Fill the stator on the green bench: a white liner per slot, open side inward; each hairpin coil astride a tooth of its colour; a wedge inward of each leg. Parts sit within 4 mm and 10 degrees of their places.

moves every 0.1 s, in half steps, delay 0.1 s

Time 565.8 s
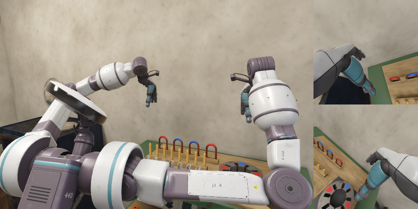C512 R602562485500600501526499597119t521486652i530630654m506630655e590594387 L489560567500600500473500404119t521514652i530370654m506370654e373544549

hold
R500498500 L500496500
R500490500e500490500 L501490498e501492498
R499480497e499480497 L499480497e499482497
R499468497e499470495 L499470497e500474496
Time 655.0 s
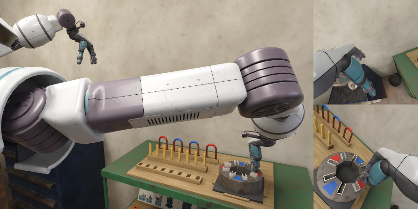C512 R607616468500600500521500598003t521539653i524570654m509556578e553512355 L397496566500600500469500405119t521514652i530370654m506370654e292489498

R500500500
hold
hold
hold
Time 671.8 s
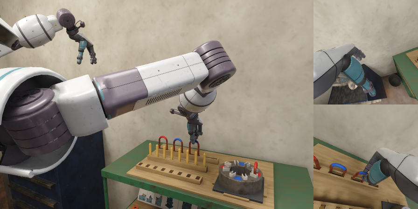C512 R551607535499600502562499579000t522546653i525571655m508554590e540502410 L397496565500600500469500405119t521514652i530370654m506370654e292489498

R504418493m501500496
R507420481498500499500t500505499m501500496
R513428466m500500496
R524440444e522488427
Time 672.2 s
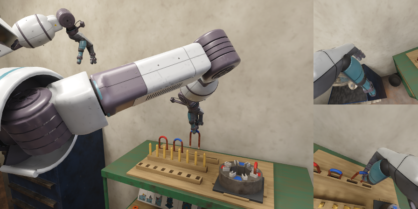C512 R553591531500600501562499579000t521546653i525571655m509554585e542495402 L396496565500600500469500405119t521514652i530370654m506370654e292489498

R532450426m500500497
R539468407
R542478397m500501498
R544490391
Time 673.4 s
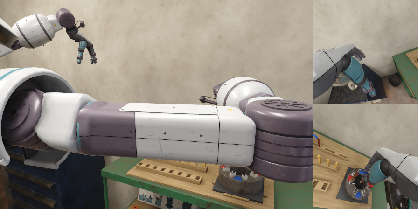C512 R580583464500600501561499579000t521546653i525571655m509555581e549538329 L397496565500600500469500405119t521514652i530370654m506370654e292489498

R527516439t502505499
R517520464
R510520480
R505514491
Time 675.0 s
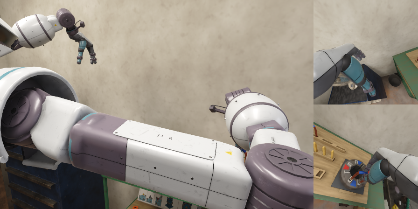C512 R584590455500600500559500581000t522546653i525571655m509555581e546549322 L396496565500600500469500405119t521514652i530370654m506370654e292489498

R499510502
R500510500
R500510500
R500508500
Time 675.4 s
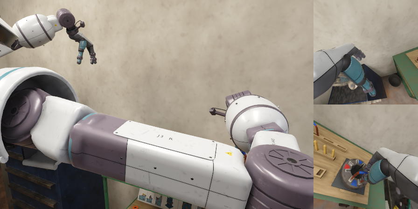C512 R584593455500600500558500581000t522546653i525571655m509555581e545549321 L396496565500600500469500405119t521514652i530370654m506370654e292489498

hold
hold
hold
R498512496503500499500
R497528493505500499500
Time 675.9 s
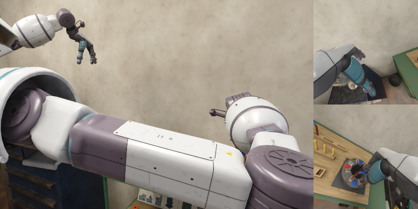C512 R584593455501600500558499581000t522546653i525571655m509555581e545550321 L396496565500600500469500405119t521514652i530370654m506370654e292489498

R496548491507500500500
R498560492507500500500
R499558495e491516488
R500546500e498502496
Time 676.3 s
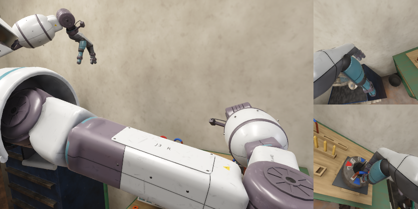C512 R584604454501600505559496581000t522546653i525571655m509555581e542556317 L397496565500600500469500405119t521514652i530370654m506370654e292489498

R499528502e500498500
R498516499
hold
hold
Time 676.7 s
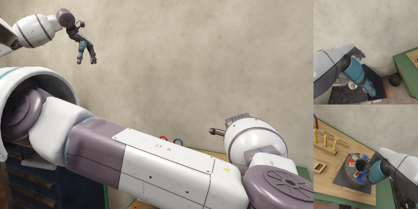C512 R584610454501600505559495581000t522547653i525571655m509555581e542556317 L396496565500600500469500405119t521514652i530370654m506370654e292489498

R500500500
hold
hold
hold
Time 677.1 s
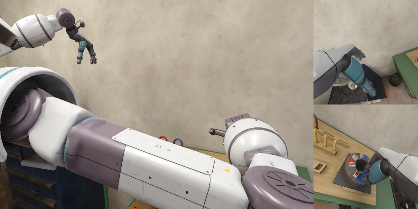C512 R584610454501600505559495581000t522547653i525570655m509555581e542556317 L396496565500600500469500405119t521514652i530370654m506370654e292489498

R500502500i500496499
Rt500501500i500499500
R500502500t500499500i500501500
hold
Rt500499500i500501500
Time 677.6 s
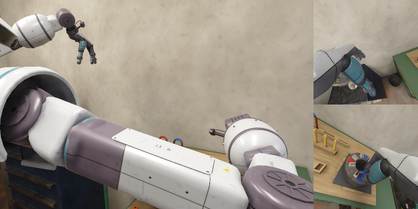C512 R584610454501600505559495581000t522546653i525572655m509555581e542556317 L396496565500600500469500405119t521514652i530370654m506370654e292489498

Rt500498500i500502500
Rt500497500i500503500
Rt500492500i499507500m500500503
Rt500490500i499510500m500498505
Ri499507500m500500504
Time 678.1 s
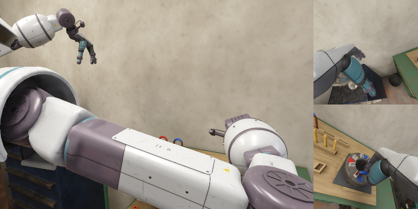C512 R584610454501600505559495581007t522539653i524578655m509555584e542556317 L396496565500600500469500405119t521514652i530370654m506370654e292489498

R500498500i499504500m500500503
R500494500m500500503
R499474502m500500503
R494456510m500500503
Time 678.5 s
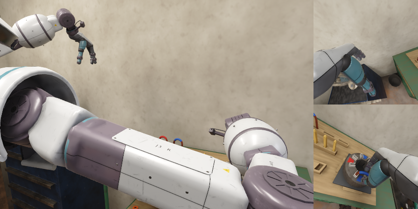C512 R584608454501600505559495581013t522535653i523582655m509554588e542556317 L397496565500600500469500405119t521514652i530370654m506370654e292489498

R474456543m500500503
R457468577m500500503
R452482588497500501500m500500503
R455494583
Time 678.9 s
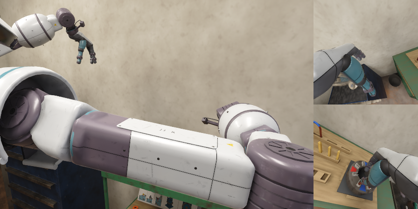C512 R575601469501600504559496581013t522534653i523582655m509554592e549539329 L396496565500600500469500405119t521514652i530370654m506370654e292489498

R458500575500502500500
R455498576500502500500e514376601
R453498579
R449500586
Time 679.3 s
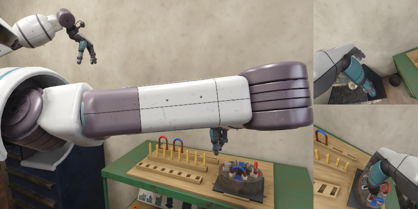C512 R566601484501600503560497580013t522534653i523582655m509554592e552511351 L396496565500600500469500405119t521514652i530370654m506370654e292489498

R442498601
R436500611499502502500
R434500614
R435500613
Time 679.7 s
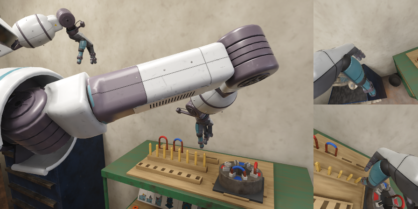C512 R553600507500600502560498580013t522534653i523582655m509554592e548496381 L396496565500600500469500405119t521514652i530370654m506370654e292489498

R436500611500500500500
R436498611500502500500
R436498611500502500500
R440500604
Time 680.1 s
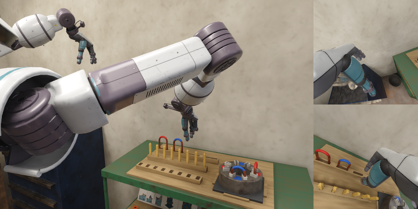C512 R539600531499600501561499579013t522534653i523582655m509554592e538492409 L397496565500600500469500405119t521514652i530370654m506370654e292489498

R448502592500500500500
R461508570
R481518535
R495520509
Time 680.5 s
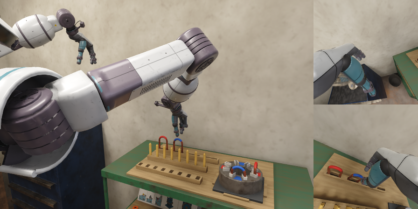C512 R530603546499600500561500579013t522534653i523582655m509554592e530493424 L396496566500600500469500405119t521514652i530370654m506370654e292489498

hold
R502502497
hold
hold
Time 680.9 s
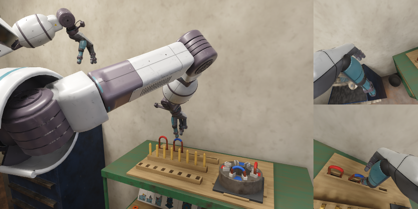C512 R530604546499600501561499579013t522534653i523582655m509554592e530494425 L397495565500600500469500405119t521514652i530370654m506370654e292489498

hold
hold
R498520503t500503500i500498500
R491538507t500506500i500496500
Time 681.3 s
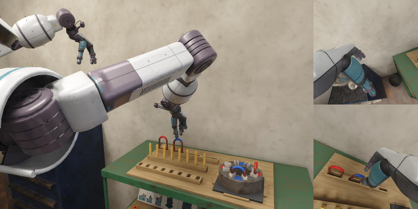C512 R530607547499600501561499579011t522536653i523581655m509554592e529495425 L396495565500600500469500405119t521514652i530370654m506370654e292489498

R492542505
R497528505502502501500t499505500i500496500
R499514502t500505500i501496500
Rt500505500i501496500
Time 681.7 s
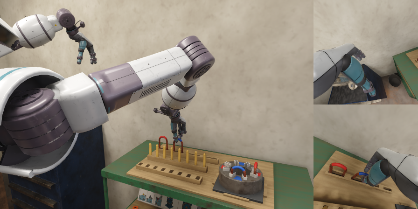C512 R529612547499600501562500578003t521542654i524577655m509554592e529498428 L396496566500600500469500405119t521514652i530370654m506370654e292489498

Rt500505500i500496500
Rt500505500i500496500
Rt499505500i500496500
Rt500501499i500499500
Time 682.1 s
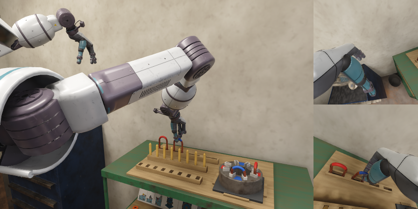C512 R529612547499600502562499578000t521546654i524573655m509554592e529498428 L396496565500600500469500405119t521514652i530370654m506370654e292489498

Rt501504498i501496498m500500498
R500494500t501505498i501495498m500499496
R500474500t501506498i501494498
R500452500m500500496
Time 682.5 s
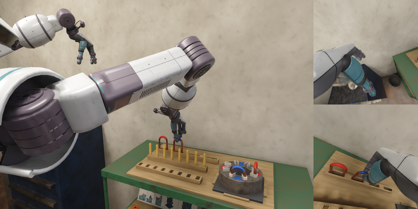C512 R529610547499600502562499579000t522547653i524572654m509554589e529497427 L397496566500600500469500405119t521514652i530370654m506370654e292489498

R502434497m500500496
R508430491m500500496
R522444478m500500496
R539466465
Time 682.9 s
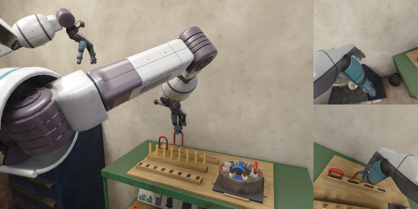C512 R531596545499600502562499578000t522548653i524572654m509554584e531490421 L396496565500600500469500405119t521514652i530370654m506370654e292489498

R558480449m500501497
R575480433498500499500
R586478421e546508407
R591476414e546512399
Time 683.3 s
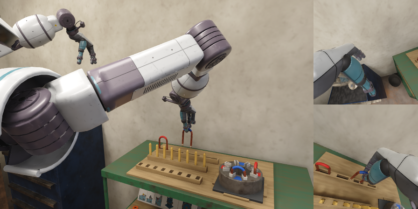C512 R549591529500600501562499579000t522548653i524572654m509555582e539490405 L397496566500600500469500405119t521514652i530370654m506370654e292489498

R594478409
R592476413
R592482413497500501500
R595480415
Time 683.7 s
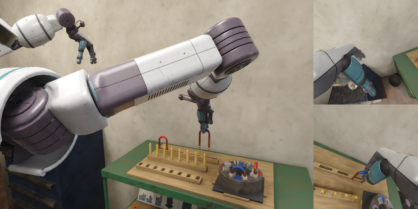C512 R566587512499600501562499579000t522548653i524572654m509555582e547493383 L396496565500600500469500405119t521514652i530370654m506370654e292489498

R595476415498500499500
R593480414
R587492417
R580502424498500499500
